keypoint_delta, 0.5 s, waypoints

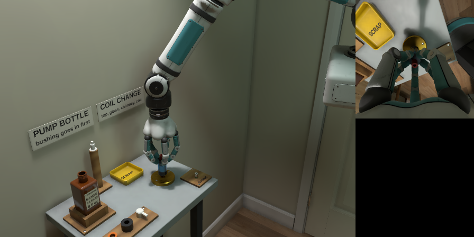R -66 560 893, 0 100 0, 80 0 -61, 23, tips 0 -18 147, 17 -6 147, 11 16 146, -12 17 147, -18 -6 146. Camera 641, -1 43 90, 100 3 0

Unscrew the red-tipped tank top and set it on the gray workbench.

R499500499488500488511500514t500497500i503498500m502502500r498502500l497499500
